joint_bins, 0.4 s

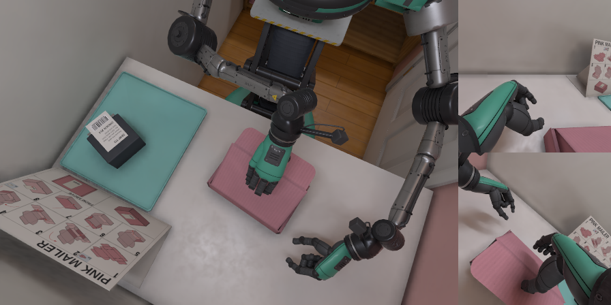R joints 65 3 -63 89 25 -99 65, 504 92 996, -5 -1 -100, 100 -3 -5, 73, tips 15 3 124, 21 91 126, 4 91 125, -13 91 122, -27 92 108. L joints 52 41 -46 60 103 -43 3, 652 221 921, 1 -73 -68, -100 -1 -1, 20, tips 15 -23 124, 15 -72 125, 6 -44 74, -10 -40 66, -21 -39 59. Torso joints 304. Base. Camera 685 61 1696, -26 -12 -96, -39 92 -1

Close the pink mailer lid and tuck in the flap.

129 128 128 127 128 128 128 192 128 128 128 128 128 128 128 128 128 128 128 128 128 128 128 131 111 107 141 111 140 146 53 128 128 128 128 128 128 128 128 128 128 128 128 128 128 128 127 128 128 128
